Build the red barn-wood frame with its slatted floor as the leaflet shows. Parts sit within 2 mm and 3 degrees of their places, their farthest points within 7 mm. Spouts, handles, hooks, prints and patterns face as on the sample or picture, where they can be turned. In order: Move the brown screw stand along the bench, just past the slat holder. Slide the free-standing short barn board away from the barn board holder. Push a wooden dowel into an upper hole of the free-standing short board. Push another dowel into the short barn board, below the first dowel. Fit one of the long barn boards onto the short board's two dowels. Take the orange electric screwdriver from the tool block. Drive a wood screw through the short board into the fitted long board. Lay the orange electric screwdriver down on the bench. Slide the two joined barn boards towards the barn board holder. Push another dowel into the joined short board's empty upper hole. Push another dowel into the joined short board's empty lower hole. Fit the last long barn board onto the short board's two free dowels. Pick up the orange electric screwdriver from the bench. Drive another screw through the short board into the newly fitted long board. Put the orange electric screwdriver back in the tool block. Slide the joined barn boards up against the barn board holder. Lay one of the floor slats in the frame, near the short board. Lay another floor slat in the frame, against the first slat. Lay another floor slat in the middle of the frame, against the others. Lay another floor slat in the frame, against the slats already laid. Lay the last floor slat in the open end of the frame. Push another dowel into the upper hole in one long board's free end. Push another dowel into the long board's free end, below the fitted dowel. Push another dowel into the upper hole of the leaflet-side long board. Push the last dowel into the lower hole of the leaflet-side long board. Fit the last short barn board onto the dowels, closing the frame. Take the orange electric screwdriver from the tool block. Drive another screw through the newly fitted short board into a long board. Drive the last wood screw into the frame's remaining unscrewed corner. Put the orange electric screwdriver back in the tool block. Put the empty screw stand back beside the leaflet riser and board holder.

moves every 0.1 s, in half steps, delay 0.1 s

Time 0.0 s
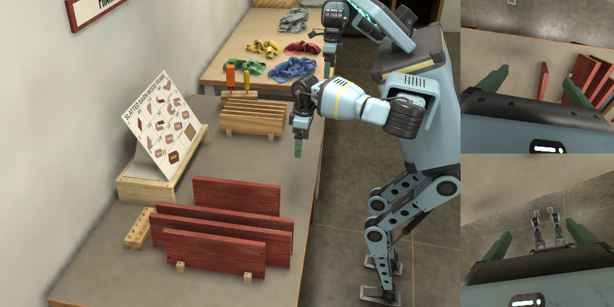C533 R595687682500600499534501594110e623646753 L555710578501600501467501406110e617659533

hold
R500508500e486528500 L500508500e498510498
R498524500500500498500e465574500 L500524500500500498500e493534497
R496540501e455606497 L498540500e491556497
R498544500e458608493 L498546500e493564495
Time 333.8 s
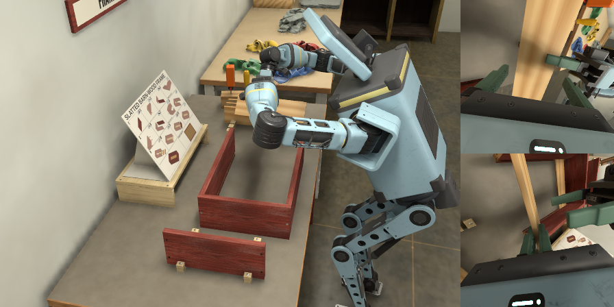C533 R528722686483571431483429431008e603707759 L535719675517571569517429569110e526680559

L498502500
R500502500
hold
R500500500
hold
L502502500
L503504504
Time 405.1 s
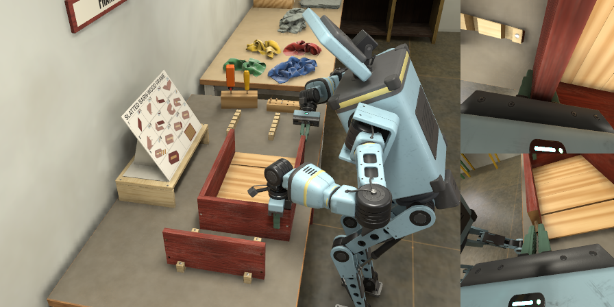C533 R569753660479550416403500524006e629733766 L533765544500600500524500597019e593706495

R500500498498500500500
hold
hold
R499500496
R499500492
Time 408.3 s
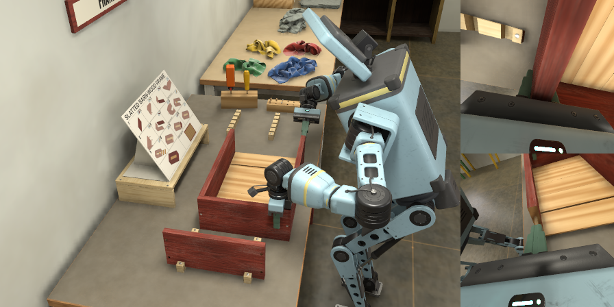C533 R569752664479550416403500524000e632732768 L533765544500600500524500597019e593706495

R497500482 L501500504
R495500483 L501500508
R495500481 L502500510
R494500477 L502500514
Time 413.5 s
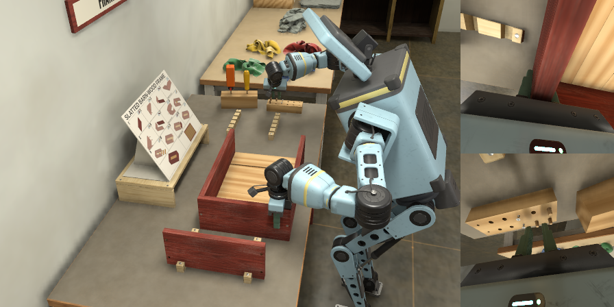C533 R551764784511587548403500523020e621708770 L533765544500600500524500597019e593707495

R501520508e498500500
R500514502
R498508500
hold
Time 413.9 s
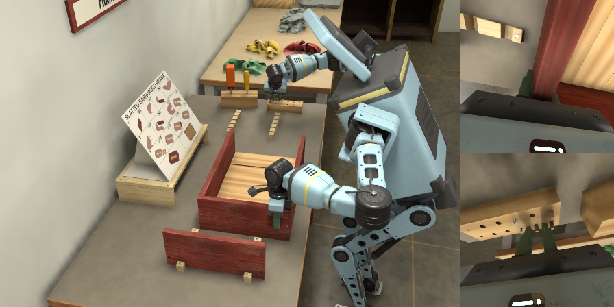C533 R552768787511587549403500523020e621708770 L533765544500600500524500597019e593707495

hold
R500504500500500500480
hold
hold
hold
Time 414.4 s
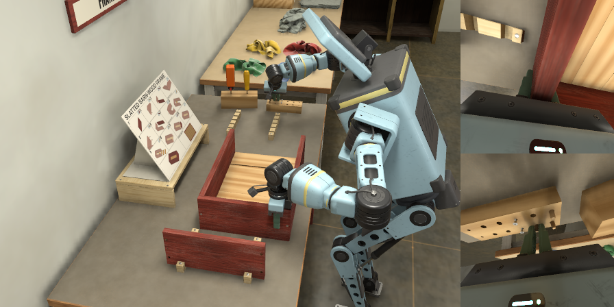C533 R552768787511587549403500523007e621708770 L533765544500600500524500597019e593707495

hold
hold
hold
R500500500
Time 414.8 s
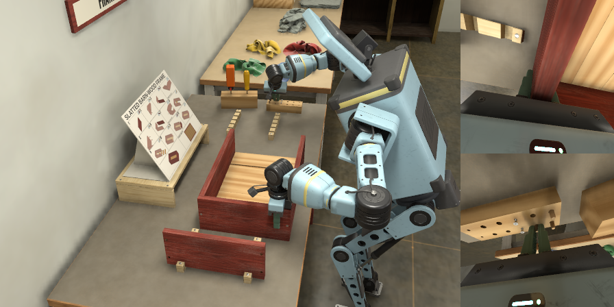C533 R552768787511587549403500523006e621708770 L533765544500600500524500597019e593707495

R500494500
R500482500
R500472498
R500468490496500501500
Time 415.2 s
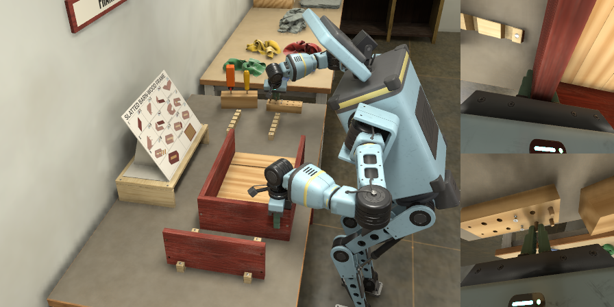C533 R552765787511587549403500523006e622708770 L533765544500600500524500597019e593707495

R505470479492500501500
R509476454484500503500
R511484429475500506500
R514490411469500507500
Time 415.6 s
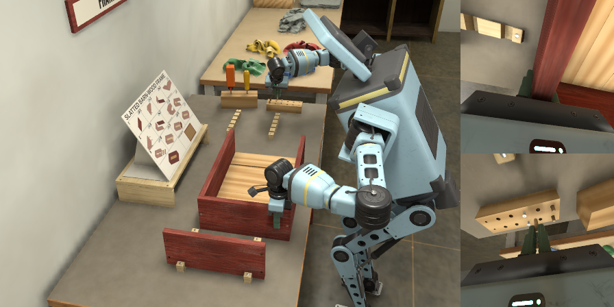C533 R553760779509591540403500522006e623706771 L533765544500600500524500597019e593707495

R517492402465502508500
R518494398464502506500e517500505
R518494396462500506500
R516494396463500508500
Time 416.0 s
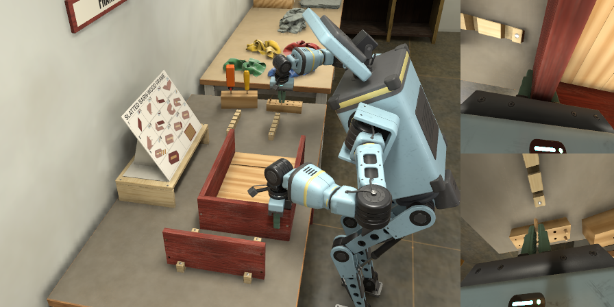C533 R556758758504599517403500523006e627706773 L533765544500600500524500597019e593707495

R518498396463500508500
R516496398463500508500
R516496398463500508500
R516496396463500508500e515512504
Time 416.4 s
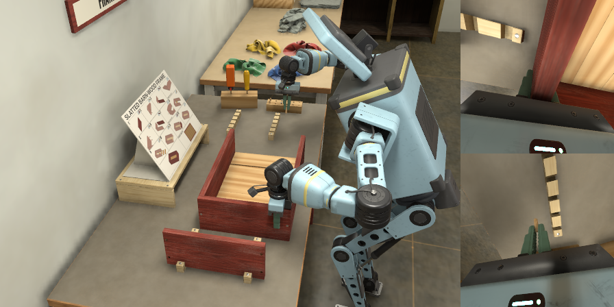C533 R560756735497599489403499523006e631709774 L533765544500600500524500597019e593707495

R518498396463500508500e512512502
R518498396463502508500e514520502
R516496398463502508500e512522500
R516496398463500508500e508524499
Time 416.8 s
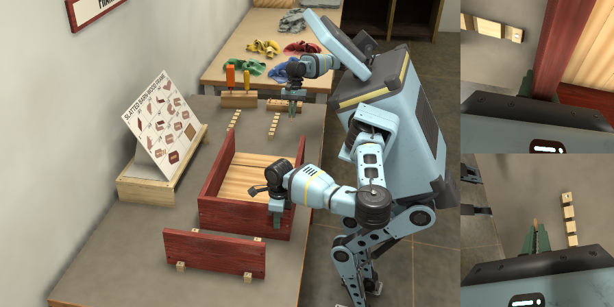C533 R563756716491594466403499523006e634712774 L533765544500600500524500597019e593707495

R516496398463500508500e506526497
R516496398461500508500
R516496400463500508500
R517506406463500508500
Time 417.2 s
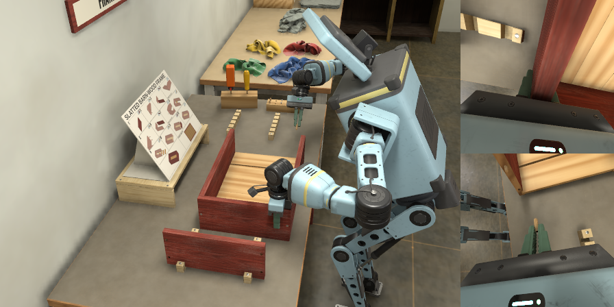C533 R567755691485578439403500524006e635718773 L533765544500600500524500597019e593707495

R514520413463500510500
R514536425465500510500
R512544439469500507500
R507538456476500504500
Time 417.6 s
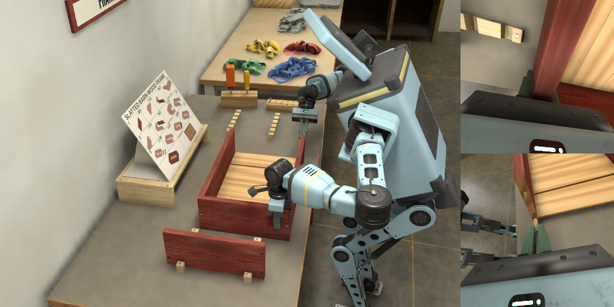C533 R570761673481558421403500524006e636729770 L533765544500600500524500597019e593707495

R504524473487500504500
R502512488494500503500e500506498
Re498498500
hold
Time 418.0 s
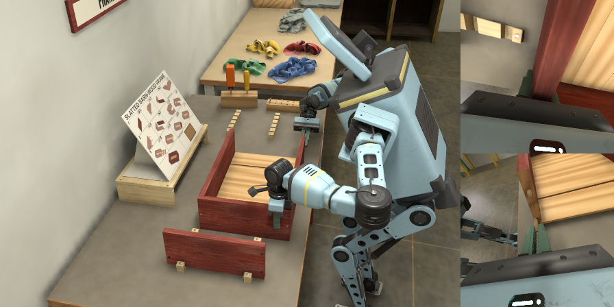C533 R571765667479550416403500524006e637735768 L533765544500600500524500597019e593707495

hold
R500504498
R497508494
R496514490
